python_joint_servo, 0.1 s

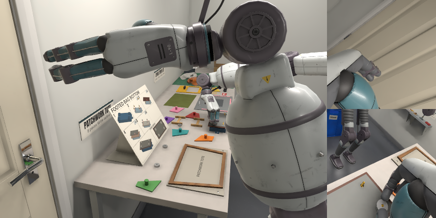R joints 95 56 -91 52 123 -92 -122, 688 -567 49, -1 -2 -100, -40 92 -2, 7, tips 24 38 132, 27 76 134, 9 54 85. L joints 68 24 2 114 11 -81 107, 839 366 587, 89 -45 -9, -43 -88 19, 119, tips 21 14 152, 30 -130 154, 6 -130 154. Torso joints 484. Base. Camera 608 736 636, 26 -89 -36, -96 -28 -1
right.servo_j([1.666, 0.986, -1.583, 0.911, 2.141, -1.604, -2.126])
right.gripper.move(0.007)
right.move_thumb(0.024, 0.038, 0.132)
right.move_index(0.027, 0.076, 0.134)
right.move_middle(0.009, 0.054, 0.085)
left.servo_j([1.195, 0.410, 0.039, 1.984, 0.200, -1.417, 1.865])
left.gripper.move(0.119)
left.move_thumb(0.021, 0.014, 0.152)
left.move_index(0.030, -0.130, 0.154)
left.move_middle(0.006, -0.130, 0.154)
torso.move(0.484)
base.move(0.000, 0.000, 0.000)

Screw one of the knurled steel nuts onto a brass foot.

right.servo_j([1.600, 1.129, -1.521, 1.085, 2.227, -1.277, -1.707])
right.gripper.move(0.000)
right.move_thumb(0.024, 0.044, 0.130)
right.move_index(0.028, 0.071, 0.133)
right.move_middle(0.009, 0.054, 0.081)
left.servo_j([1.196, 0.410, 0.038, 1.982, 0.198, -1.417, 1.865])
left.move_thumb(0.021, 0.013, 0.152)
